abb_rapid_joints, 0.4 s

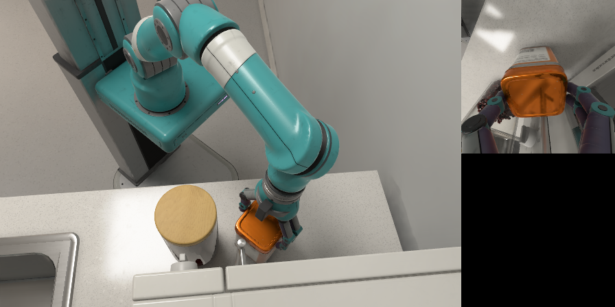R joints 14 36 61 -39 96 -40, 509 -155 119, 0 -17 -99, 100 -4 0, 75, tips 0 -48 122, 10 41 123, -10 42 124. Torso joints 521. Camera 580 -340 714, -31 37 -88, 76 65 1
MoveAbsJ [14.5,36.0,61.5,-38.8,96.3,-40.2], vmax, fine, tool0;
g_MoveTo 75.3;
Set_thumb [0.0,-47.9,122.4];
Set_index [9.7,41.2,122.8];
Set_middle [-9.7,42.4,124.4];
Set_torso [520.7];

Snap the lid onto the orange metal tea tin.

MoveAbsJ [14.7,36.5,64.0,-37.3,92.4,-38.2], vmax, fine, tool0;
g_MoveTo 60.8;
Set_thumb [0.0,-14.9,118.9];
Set_index [9.7,6.6,116.3];
Set_middle [-9.7,21.2,123.2];
